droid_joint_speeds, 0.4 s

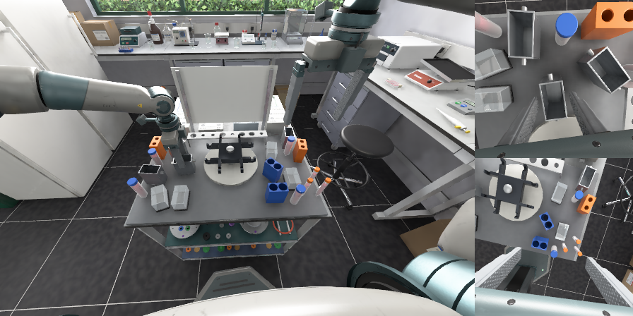R joints 127 51 -97 120 -59 98 -111, 457 -255 364, 0 0 -100, 0 -100 0, 128. L joints 106 30 -119 102 -80 67 -23, 604 157 98, 0 0 -100, 100 1 0, 62. Torso joints 727. Base. Camera 134 -12 600, 66 -9 -75, -14 -99 0

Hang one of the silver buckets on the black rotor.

[0.00, 0.00, 0.00, 0.00, 0.00, 0.00, 0.00, 0.00, -0.02, 0.00, 0.00, 0.00, -0.02, -0.01, 0.01, 0.51, 0.000, 0.000, 0.000, 0.000]
